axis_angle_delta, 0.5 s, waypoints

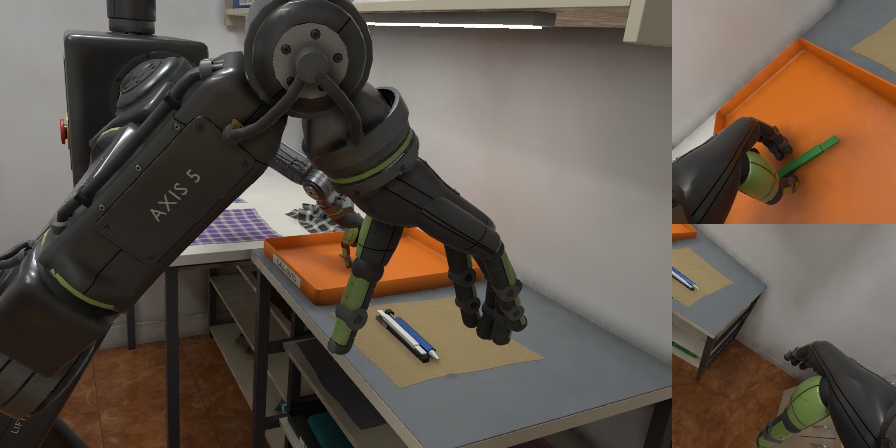R 156 -570 1119, 0 0 -100, 100 0 0, 96, tips 15 -12 123, 21 106 124, 4 106 125, -13 107 122, -28 104 102. L 538 240 819, 0 0 -100, -100 -4 0, 28, tips 15 -25 124, 24 -69 126, 6 -68 125, -10 -40 66, -22 -39 59. Base. Camera -67 -891 1318, 41 86 -30, 91 -41 7

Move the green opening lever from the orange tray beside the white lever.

right position: 0.0 0.0 0.0; rotation: -0.97 -0.25 0.00 0.1
left position: 0.0 0.0 -0.1; gripper: 0.9; thumb: 0.0 -0.8 0.0; index: 0.0 1.2 0.0; middle: 0.1 1.1 0.0; ring: 0.0 0.0 0.0; little: 0.1 0.0 0.0
base: 0.0 0.0 0.0
